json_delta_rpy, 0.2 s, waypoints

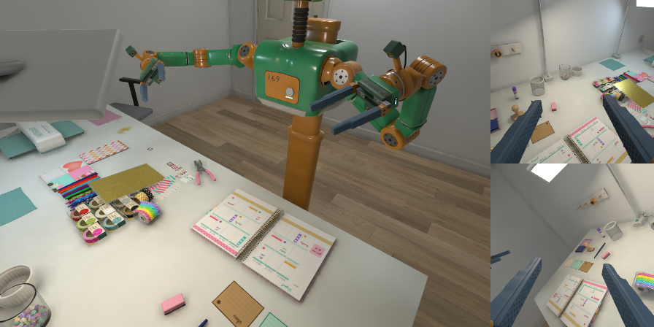R 424 -283 1095, 52 84 -14, 55 -46 -70, 80. L 360 263 1140, 78 -54 -33, -53 -84 12, 80. Camera 846 465 1375, -62 -54 -58, -65 76 0

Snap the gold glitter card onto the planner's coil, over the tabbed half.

{"right": {"position": {"x": 12.6, "y": -50.7, "z": 4.4}, "rotation": {"roll": 9.7, "pitch": 13.9, "yaw": -11.6}}, "left": {"position": {"x": 0.0, "y": -0.1, "z": 0.1}}}
